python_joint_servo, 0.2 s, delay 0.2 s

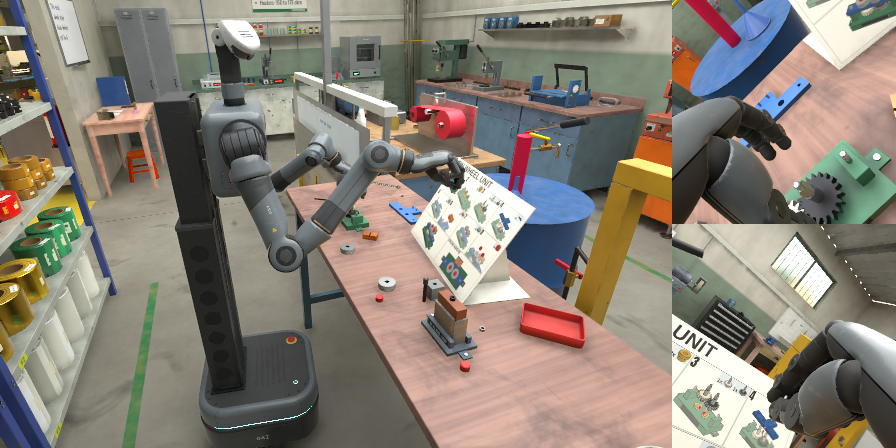R joints 11 22 2 126 -4 -63 24, 609 -338 1117, 63 -14 -77, 75 -16 64, 0, tips 16 41 123, 24 53 125, 6 50 124, -13 41 61. L joints -3 13 -39 137 -15 -96 34, 422 99 930, 0 1 -100, -100 3 0, 67, tips 17 -5 124, 27 -88 125, 6 -89 125, -13 -40 67. Torso joints 674. Base. Camera 147 -1239 1485, 14 89 -44, 98 -17 -3
right.servo_j([0.186, 0.376, 0.031, 2.200, -0.071, -1.107, 0.425])
right.gripper.move(0.000)
right.move_thumb(0.016, 0.041, 0.123)
right.move_index(0.024, 0.053, 0.125)
right.move_middle(0.006, 0.050, 0.124)
right.move_ring(-0.013, 0.041, 0.061)
left.servo_j([-0.060, 0.229, -0.676, 2.384, -0.260, -1.676, 0.588])
left.gripper.move(0.067)
left.move_thumb(0.017, -0.005, 0.124)
left.move_index(0.027, -0.088, 0.125)
left.move_middle(0.006, -0.089, 0.125)
left.move_ring(-0.013, -0.040, 0.067)
torso.move(0.674)
base.move(0.000, 0.000, 0.000)

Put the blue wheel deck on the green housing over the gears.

right.move_thumb(0.017, 0.044, 0.122)
right.move_index(0.024, 0.050, 0.124)
right.move_middle(0.006, 0.049, 0.124)
right.move_ring(-0.013, 0.042, 0.061)
left.servo_j([-0.062, 0.234, -0.679, 2.397, -0.271, -1.668, 0.589])
left.gripper.move(0.069)
left.move_thumb(0.017, -0.002, 0.124)
left.move_index(0.028, -0.091, 0.125)
left.move_middle(0.006, -0.092, 0.125)
left.move_ring(-0.013, -0.040, 0.066)
